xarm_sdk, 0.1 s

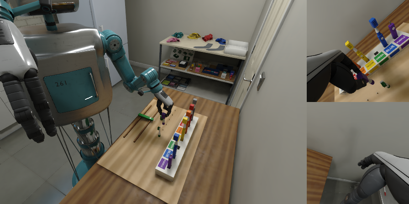R 565 -100 554, 0 0 -100, 100 0 0, 96, tips 15 -12 123, 21 106 124, 4 106 125. L 364 361 167, 0 -2 -100, -87 -49 1, 6, tips 15 -31 124, 16 -61 126, 7 -45 62. Base. Camera 840 -67 732, -64 47 -61, 58 82 3
right.set_servo_cartesian([564.5, -100.2, 554.3, -179.9, 0.0, 90.0])
right.set_gripper_position(850)
right.move_thumb(15.0, -12.0, 123.1)
right.move_index(21.2, 105.6, 124.3)
right.move_middle(4.0, 106.3, 125.3)
left.set_servo_cartesian([363.7, 361.0, 166.7, 179.3, -0.7, -60.6])
left.set_gripper_position(56)
left.move_thumb(14.9, -31.2, 123.9)
left.move_index(16.1, -60.5, 125.5)
left.move_middle(6.6, -44.6, 62.4)
base.move(0.0, 0.0, 0.0)

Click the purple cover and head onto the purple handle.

right.set_servo_cartesian([564.4, -100.4, 554.2, -179.9, 0.0, 90.0])
left.set_servo_cartesian([398.5, 328.6, 190.7, 179.3, -0.8, -61.1])
left.set_gripper_position(0)
left.move_thumb(20.1, -68.4, 105.8)
left.move_index(22.9, -23.9, 105.3)
left.move_middle(6.6, -44.6, 62.3)
base.move(0.1, 0.1, 0.0)
